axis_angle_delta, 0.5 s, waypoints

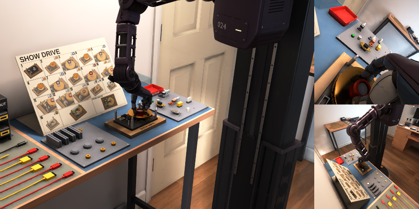R 117 -405 58, -2 0 -100, -99 -12 2, 38, tips 13 14 105, 20 64 105, 5 64 105, -8 34 55, -18 33 50. Base. Camera 1024 763 754, -59 -69 -41, -78 63 6

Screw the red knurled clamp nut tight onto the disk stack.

position: 0.1 0.2 0.0; rotation: -0.01 0.00 1.00 37.8; gripper: 4.0; thumb: 0.0 0.0 0.0; index: 0.0 0.0 0.0; middle: 0.0 0.0 0.0; ring: 0.0 -0.1 -0.1; little: 0.0 0.0 0.0
base: 0.0 0.0 0.1
